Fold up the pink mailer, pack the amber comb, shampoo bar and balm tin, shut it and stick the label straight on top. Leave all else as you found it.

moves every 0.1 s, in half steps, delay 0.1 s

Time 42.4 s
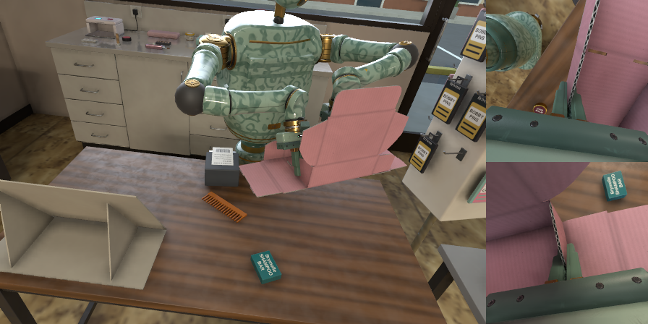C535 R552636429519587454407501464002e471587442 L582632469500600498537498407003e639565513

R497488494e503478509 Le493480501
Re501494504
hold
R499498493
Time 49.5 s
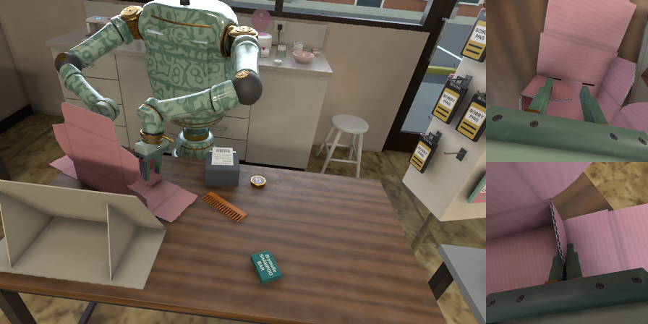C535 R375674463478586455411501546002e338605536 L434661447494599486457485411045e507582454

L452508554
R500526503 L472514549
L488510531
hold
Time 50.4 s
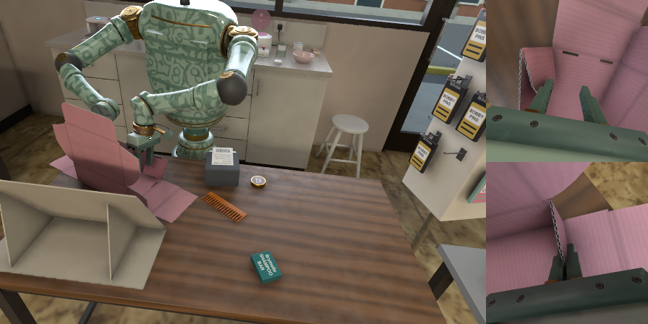C535 R375674463478586455411501546002e339605536 L425663458492598484457482411045e496584455

L497506494
hold
hold
hold
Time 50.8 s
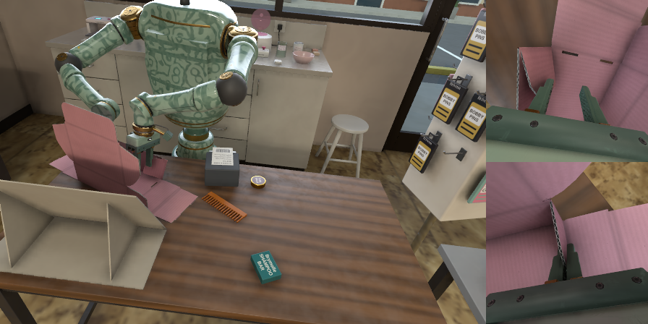C535 R375674463478586455411501546002e339605536 L425663457492598484457482411045e496584455

L507466499500502508468
L517436498498504518460
L525436479498506527460
L527460458502510534500e604496508
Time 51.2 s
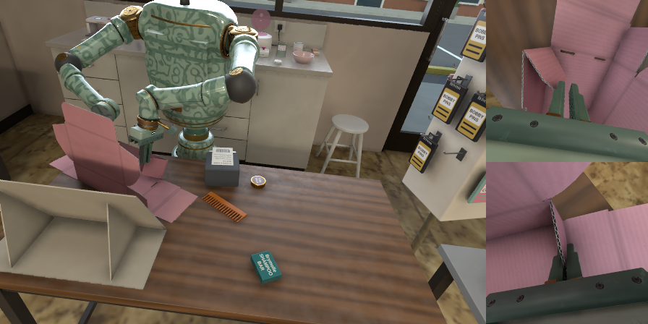C535 R375674463478586455411501546002e339605536 L428655457483597483457477412000e502581454

L527482433506512541500e618512520
L532494417507516545500
L536498408509516547500
L536496408507516548500
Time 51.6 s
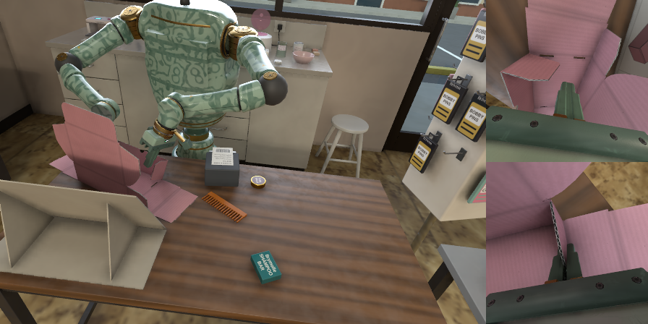C535 R375674463478586455411501546002e339605536 L434651444455589490457469415000e525583458

L535496406507516548500
L531500405505514545500
L514514410503510535500
L489532422501508524500
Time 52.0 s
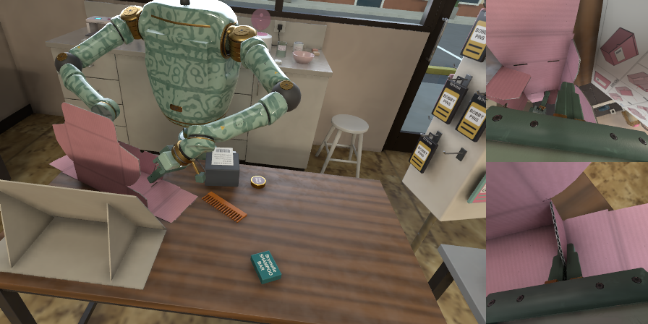C535 R375674463478586455411501546002e339605536 L442651425428570500460459418000e537590464

L468548440501504513500
L454556458
L449556485
L456548512497500497500
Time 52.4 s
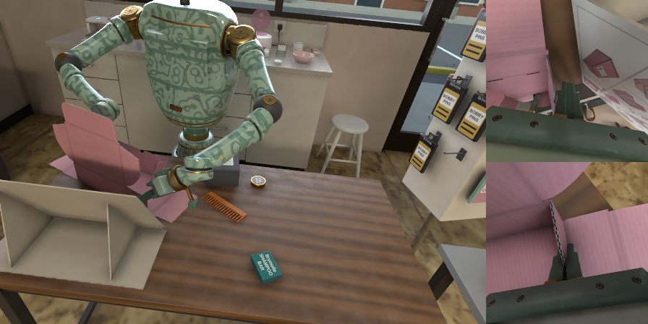C535 R375674463478586455411501546002e339605536 L437659414423563503461457418000e525601463

L488530539495496491500e517492500
L518512557492492483500e557460499
L524506563489488474500
L510506562488486470500
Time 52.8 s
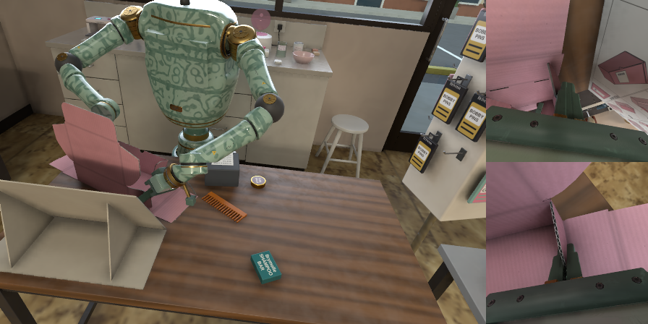C535 R375674463478586455411501546002e339605536 L434665420427568498461456419000e526600463

L494502558487486469500
L483502552488486470500
L471502542488484470500
L461502534487482469500
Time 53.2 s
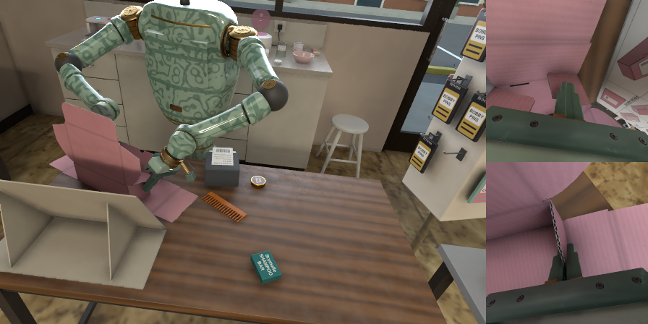C535 R375674463478586455411501545002e339605536 L433666434446582483460457419000e527588459

L446502527485482470500
L430500522487484471500
L433500503488486476500
L438500487491490481500
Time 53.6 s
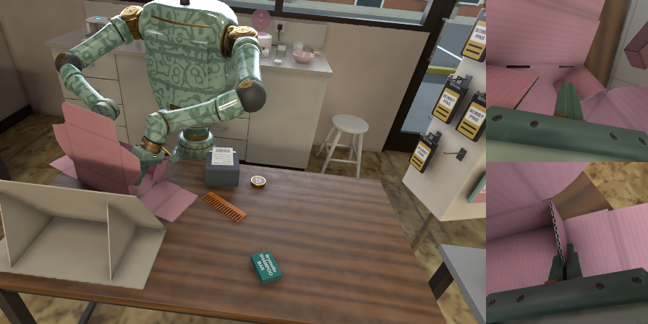C535 R375674463478586455411501546002e339605536 L423665439467589468461456419000e511589456

L448500475496494490500
L458498471
L475500480
L489500491
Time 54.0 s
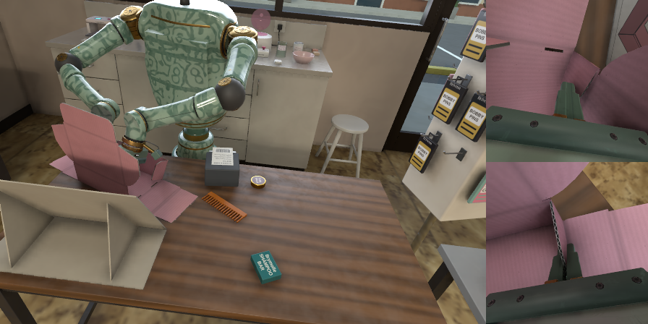C535 R375674463477586455411501546002e339605536 L414665434474590465461457419000e495589456

hold
hold
L513464507508506500500
L532428514517510500500
L556426510523510503500
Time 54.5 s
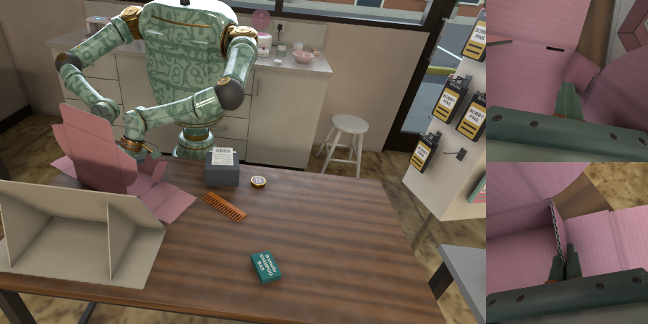C535 R375674463478586455411501546002e339605536 L414663435473591467460458418000e496587455

L572450503525508506500
L586476492525508509500
L597492485524506511500
L604500481524506511500
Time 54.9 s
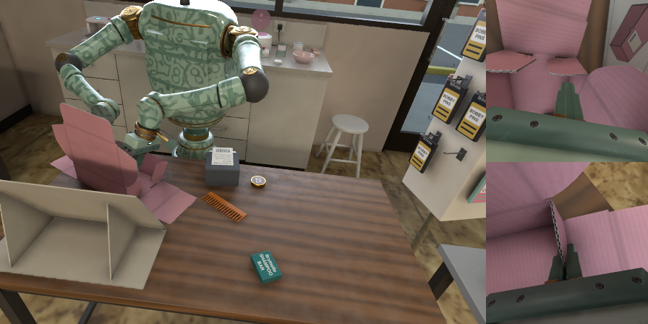C535 R375674463477586455411501546002e339605536 L425651436469593481457469415000e514580455

L604500481524506511500
L601500481524506511500
L601504481524506513500
R498520504500498492500 L594516480519506517500
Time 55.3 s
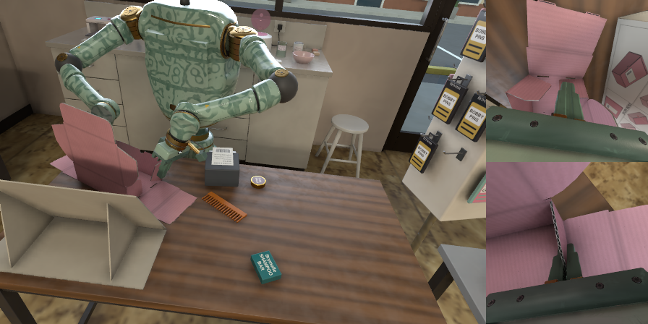C535 R375674463477586455411501546002e339605536 L450651433461592500455481413000e535581461

R498516504498498486500 L585532480516506523500
R498510504496498482500 L575548481512506527500
R500506503493498479500 L566558482509504527500
R503502503491498476500 L543566490507502519500e503534511
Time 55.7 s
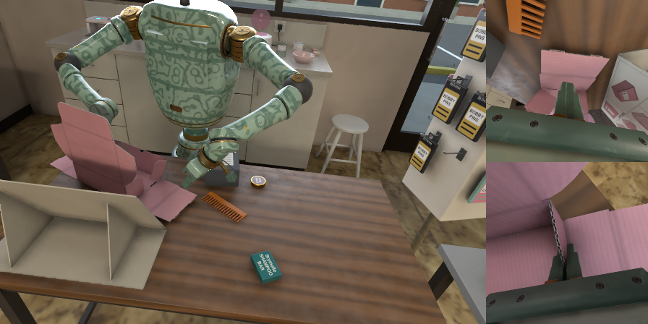C535 R375674463481586453411506546002e337605538 L468657429447584513454485413000e547586469

R503500503494498476500 L518570496504502510500e486532500
R503504503495500480500 L503560500
R504508502498500486500 L499544499
R504510502 L497522500
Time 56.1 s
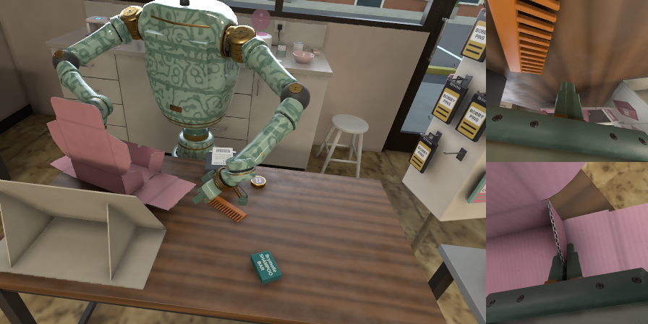C535 R375672464489585448412516544003e333605542 L474670428439578517454484413000e545593470

hold
hold
hold
hold
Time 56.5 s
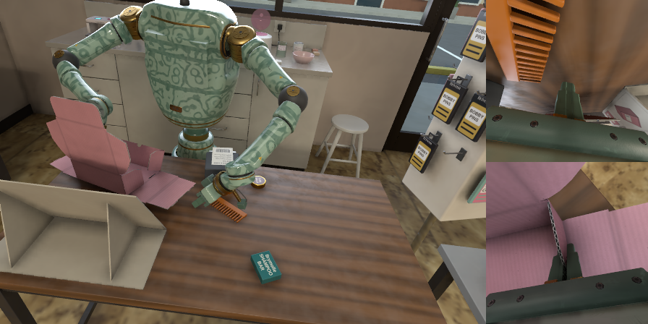C535 R375671464490585448412516545003e333605542 L474673428440578517454483413000e544595470

hold
hold
L500498500
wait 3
L489502505
L476502512
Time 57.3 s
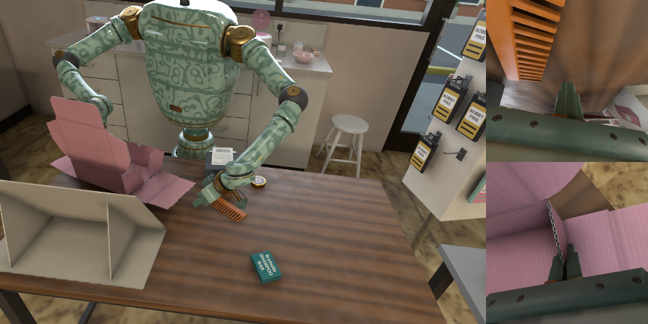C535 R375671464489585448412516545002e333605542 L474673428440578517454483413000e545594470

L470500515
R504512502500500492500 L474498513
R504520502506500500500 L483500508
R504528502510500507500 L493498504500500500510
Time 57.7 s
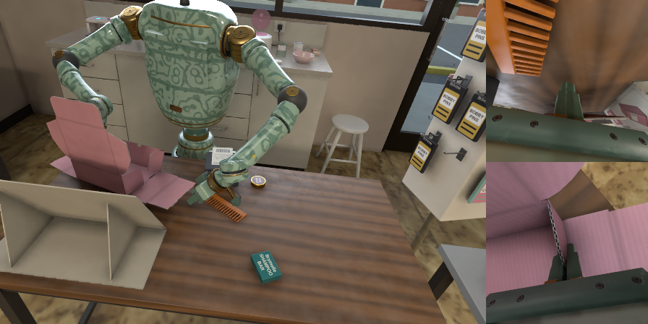C535 R375672464489585448412516545002e333605542 L470673430440578517454483413000e544595469

R504532502512498513500 L494480503499500501506
R504534502511498512500 L490460507497500500517
R501530501507500504500 L481448521493500498500
L475450529487498498540
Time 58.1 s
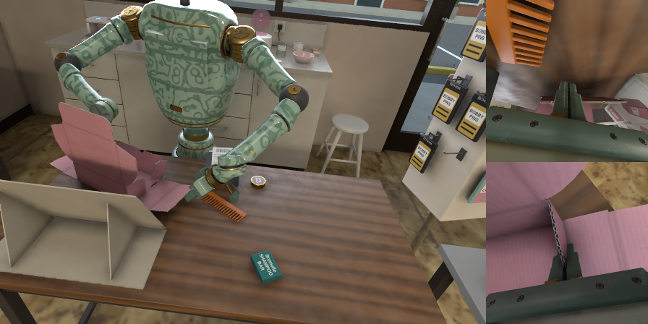C535 R375674463479586454411503545002e338605537 L468669432439578516454482413013e545593469

L478462538482498498532
R500530503504500499500 L479470539479496498535
L476480542477496497500e521474510
L473484542475494494524
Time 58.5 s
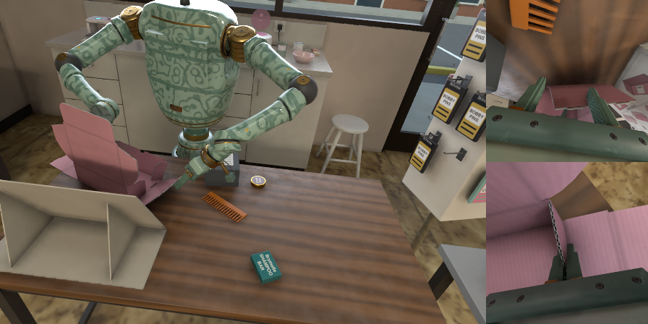C535 R375674463478586454411501545002e338605536 L464660439441580504456472415085e552587472

L469488540472494491500
L461490534469492491500
L453492526469490488500
L447490520471486487500
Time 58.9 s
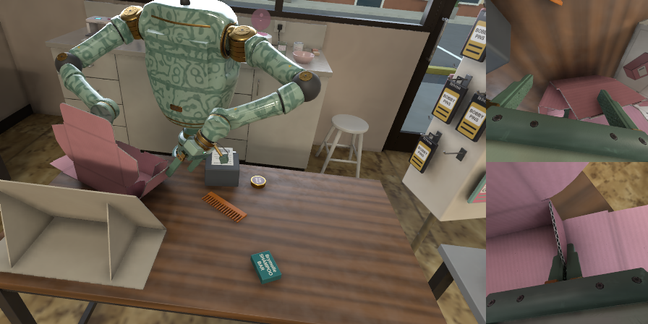C535 R375674463478586455411501545002e338605536 L457657448445582485458457420109e552585473

L443492518476486484500
L443498518483488485500
L446502518489490486500
L449504519490490484492
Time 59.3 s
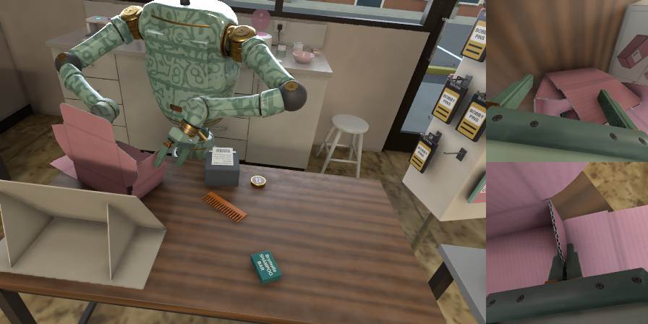C535 R375674463478586454411501545002e338605536 L446655453455583466460448424109e540591466

L453504514492490486500
L456506509493492487470
L455508499496494490500
L455510493500496489488
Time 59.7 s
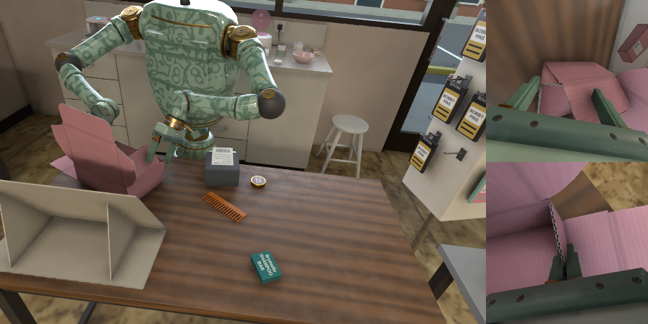C535 R375674463478586455411501545002e338605536 L437655457466584458461446425073e524596461

L456520497508496482500
L460528502513494479500
L472524502513496485500
hold
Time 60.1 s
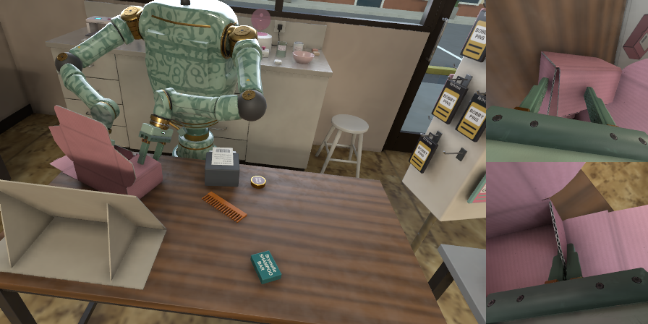C535 R375674463478586455411501545002e338605536 L429657457477588459459453422061e510597458

hold
hold
L500530497517500486497
L504550499533502474521
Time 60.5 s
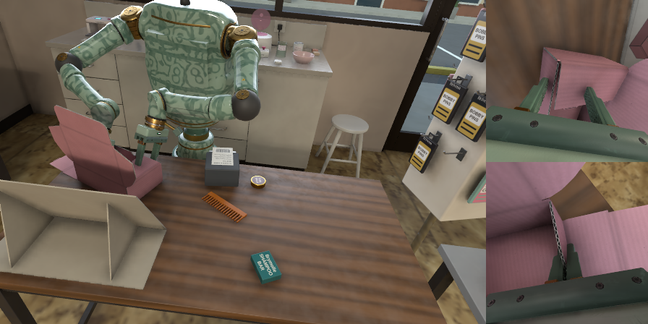C535 R375674463478586455411501545002e338605536 L428658457479590461459456420061e507597458

L518556499533510471500
L533546497522524474535
L538534488509540478500
L540526476500552480504
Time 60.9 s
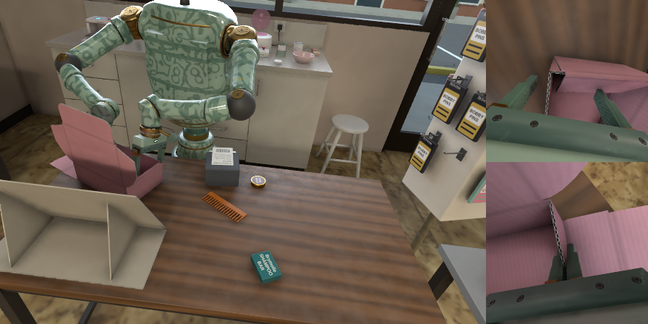C535 R375674463478586455411501545002e339605536 L430666458492597479447478418098e504597458

L539522463495560483500
L535518453492562483497
L528516446488562481500
L521514441485560481485
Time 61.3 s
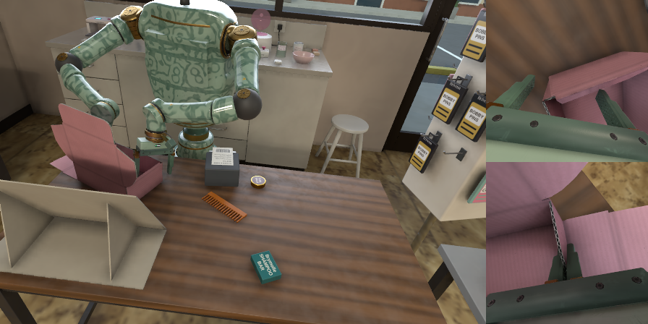C535 R375674463478586455411501545002e339605536 L435667454491597477415481451101e509597458

L509512437482560481500
L500512434478558480481
L490510432475558480500
L489510433475556480465
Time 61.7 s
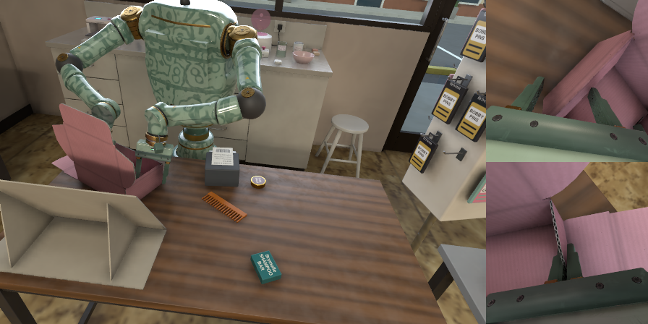C535 R376674463478586454411501546003e339606536 L434667445486594469401485499070e511595458

L479508443477554478500e470490495
R493530504 L481512451477546475489
L484516468485530484500
L489518483494512494490
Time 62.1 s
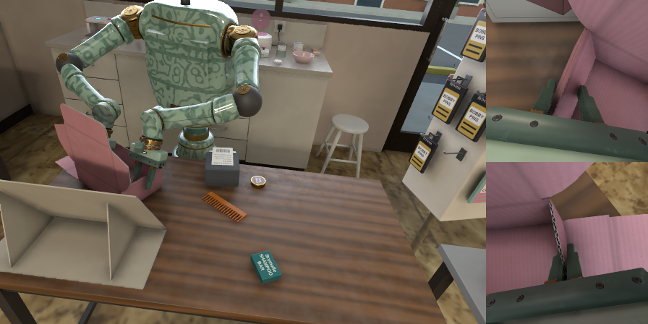C535 R376674463478586455411501546003e339605536 L429666436481590460409499541037e507593457

R494526503 L496518490499500496490
R494522503 L499518490500496494490
R494518503 L497516491499496493490
R494514503 L497514491499496493490
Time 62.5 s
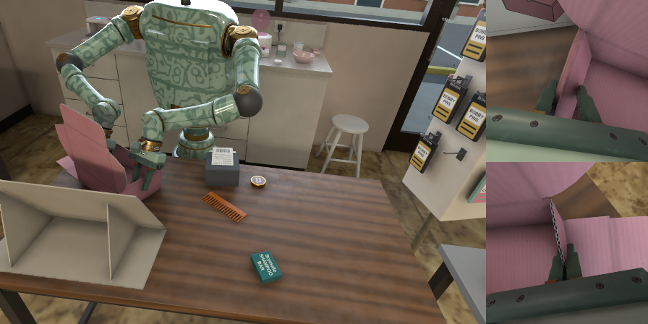C535 R376674463477586455411501546002e339605536 L428666435478589460411499547034e508594457

R496510504 L497512491
R497506503 L497510494
hold
L500510497496496493490
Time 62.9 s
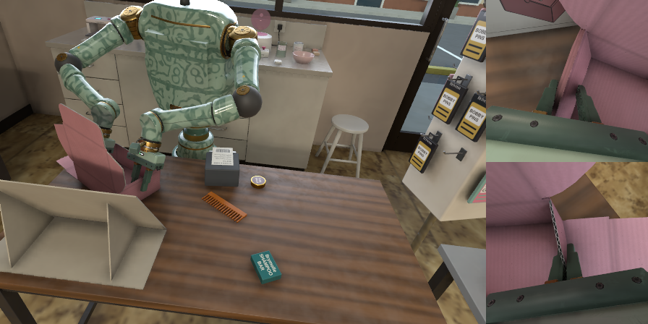C535 R375674464478586455411501545002e338605536 L428666434478589460412499547032e508593457

L502510496
L502510496499496493490
L502510496499496493490
L500510497497496494490
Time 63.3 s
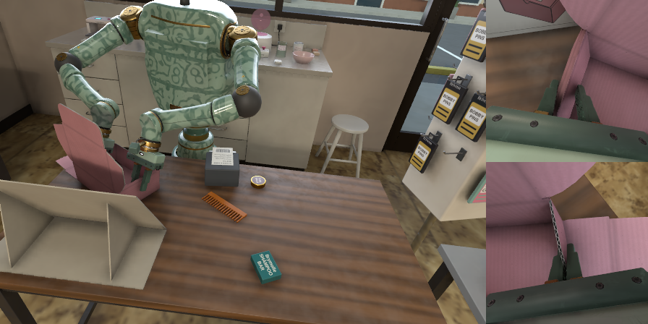C535 R375674464477586455411501546002e338605536 L428666434478589460412499547029e508593457

hold
hold
hold
hold
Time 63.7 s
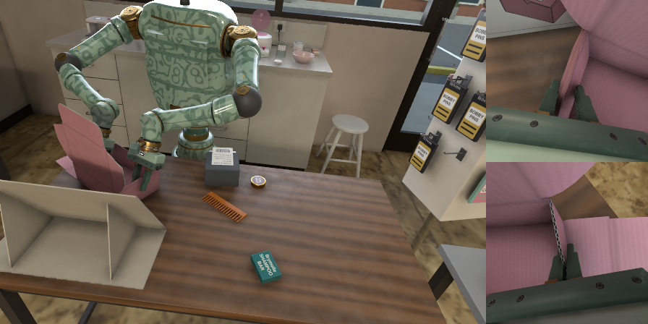C535 R375674464477586455411501546002e338605536 L428666434478589460412500547027e508593457

L499510499499496493490
hold
L497508497497496494490
L497508497499496496490
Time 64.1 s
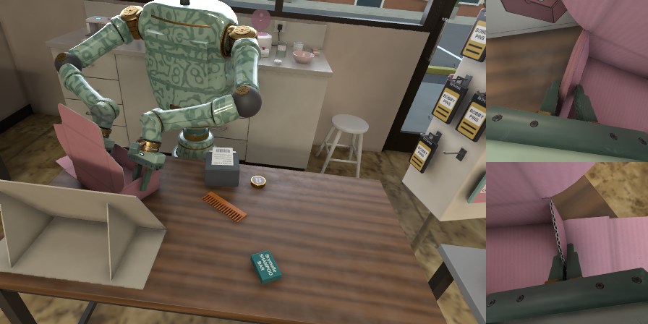C535 R375674464477586455411500546002e338605536 L428666434479589460411500547025e508593457

L497508497499496496490
hold
hold
hold
